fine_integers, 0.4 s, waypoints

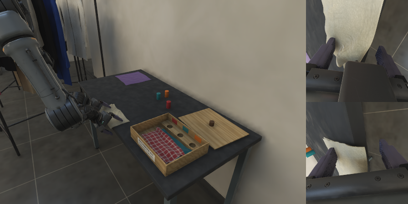R 393 -95 738, 71 0 -70, -70 0 -71, 91. L 392 87 738, 71 1 -70, -70 0 -71, 90. Base. Camera 85 -970 1402, 48 73 -48, 84 -55 1
39294,-9473,73789,-17556,17548,-7354,9061,39179,8712,73799,-17602,17491,-7261,9033,0,0,0

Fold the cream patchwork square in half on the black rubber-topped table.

38903,-9808,74195,-17609,17598,-7309,9008,38774,8679,74206,-17644,17516,-7230,8977,1,4,-1
